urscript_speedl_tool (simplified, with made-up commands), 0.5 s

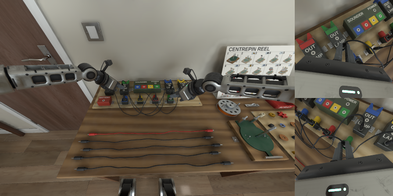R 145 390 386, -48 76 44, 68 1 73, 11. L -158 385 455, 44 77 47, 73 0 -68, 10. Base. Head 0 47. Camera 464, 0 73 68, 100 0 0

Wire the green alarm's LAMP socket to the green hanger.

right: speedl(in_tool([-0.023, 0.000, 0.023, 0.00, -0.05, 0.00]), a=5)
right: rq_move(254)
left: speedl(in_tool([-0.023, -0.002, 0.027, 0.00, -0.04, 0.00]), a=5)
left: rq_move(255)
set_base([0.000, 0.000, 0.000])
set_head([0.00, 0.00])
